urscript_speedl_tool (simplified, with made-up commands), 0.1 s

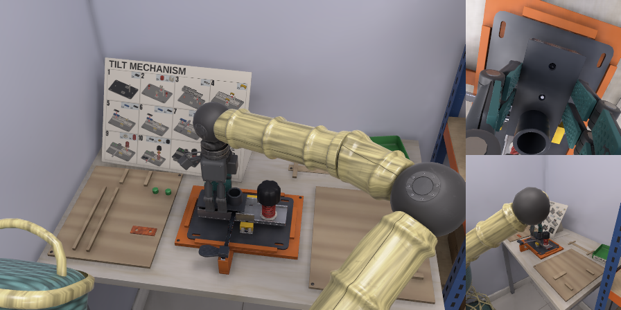R -70 891 854, 0 100 -1, 17 1 99, 58. Camera 967, -3 66 75, 100 4 0

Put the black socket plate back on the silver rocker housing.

speedl(in_tool([-0.004, 0.008, 0.032, 0.00, 0.00, 0.00]), a=5)
rq_move(146)
